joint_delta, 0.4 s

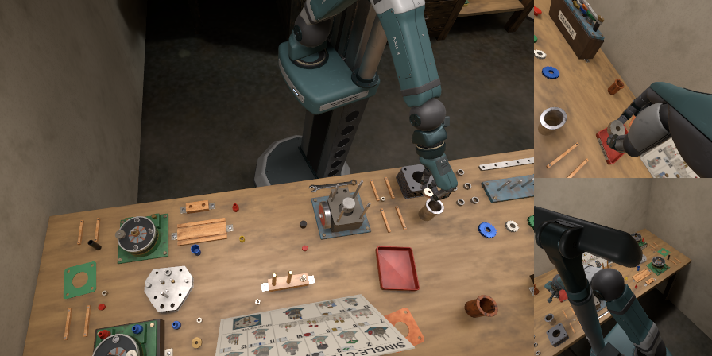R joints -95 28 103 11 0, -13 598 231, 0 3 -100, -10 99 3, 12, tips 15 27 124, 15 64 125, 6 44 64. Torso joints 674. Base. Camera 542 797 1014, -18 -46 -87, -92 38 -1

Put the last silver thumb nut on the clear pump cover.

R500501499501500488t501514496i502487496m500500500 B506500493
